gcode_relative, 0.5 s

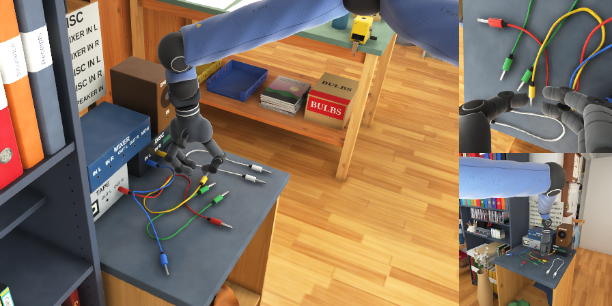R 855 -385 42, -16 -6 -99, 97 17 -17, 21, tips 0 -23 158, 15 21 160, -15 21 160. Base. Camera 370 527 873, 32 -74 -60, -89 -44 7

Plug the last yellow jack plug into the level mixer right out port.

G91 G1 X-1.8 Y-1.5 Z-10.9 A0.0 B0.6 C-1.6 S21.2
M100 (base) -0.3 0.1 0.0
